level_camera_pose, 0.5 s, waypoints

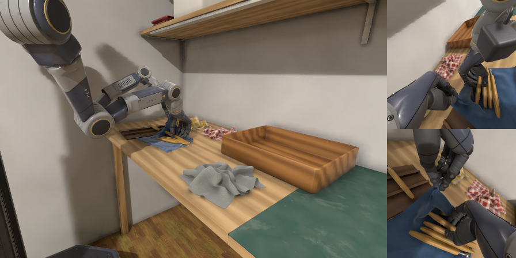R -82 284 922, -23 97 1, 60 14 79, 16, tips 15 31 124, 21 63 125, 4 62 125, -13 64 122, -27 65 109. L -114 211 1003, 8 99 -11, -100 8 1, 0, tips 13 -42 124, 22 -51 126, 4 -51 125, -13 -47 122, -28 -49 109. Base. Camera 1070, 0 27 96, 100 -1 0
R480571480477597501560514579016t500500500i500500500m500500500r500500500l500500500 L472553501508599489400508501000t500500500i500500500m500500500r500500500l500500500 B500500500

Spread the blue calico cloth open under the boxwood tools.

R480572480477597501560514579017m499501501 Lt507465481i496521490m502510495
